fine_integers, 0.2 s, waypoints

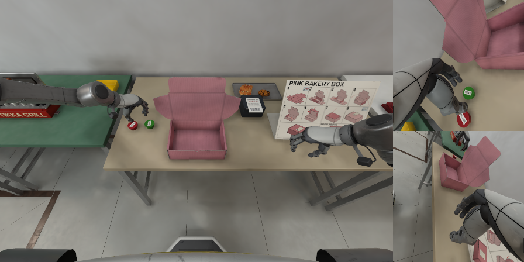R 466 -407 175, 7 -5 -100, 57 82 0, 43, tips 14 21 134, 26 81 136, 7 81 135, -11 43 71. L 673 274 147, 9 5 -99, -71 70 -3, 51, tips 13 -17 134, 26 -85 136, 7 -84 135, -11 -43 72. Base. Head 0 52. Camera 130 0 732, 61 0 -79, 0 -100 0
46614,-40736,17494,9167,29212,-461,4339,1372,2120,13435,2606,8076,13589,685,8082,13534,-1103,4320,7125,67297,27398,14728,-11696,28053,177,5083,1314,-1745,13400,2589,-8465,13567,689,-8432,13535,-1088,-4317,7173,0,0,0,-5,9058

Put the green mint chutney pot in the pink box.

46648,-40797,17444,9168,29218,-435,4355,1412,2166,13440,2602,8052,13587,681,8058,13530,-1088,4347,7170,71016,26572,14017,-13890,27096,190,5770,1214,-1245,13400,2589,-8865,13567,689,-8931,13534,-1090,-4317,7163,13,9,3,-8,9058
